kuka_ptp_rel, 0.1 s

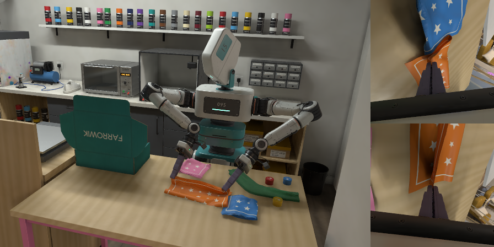R joints 110 24 -126 117 -124 74 22, 521 -156 40, 60 -21 -77, 78 -9 62, 2. L joints 108 45 -131 110 -121 19 162, 552 104 41, 50 -50 -70, 78 -10 62, 2. Torso joints 328. Base. Camera 1767 224 747, -92 -24 -32, -27 96 4

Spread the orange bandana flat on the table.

R: PTP_REL {A1 -0.37, A2 -0.19, A3 -0.38, A4 1.04, A5 -1.42, A6 0.73, A7 1.73}
R: GRIP(0.0)
L: PTP_REL {A1 -1.78, A2 1.40, A3 1.75, A4 1.01, A5 -2.38, A6 1.01, A7 0.67}
L: GRIP(0.0)
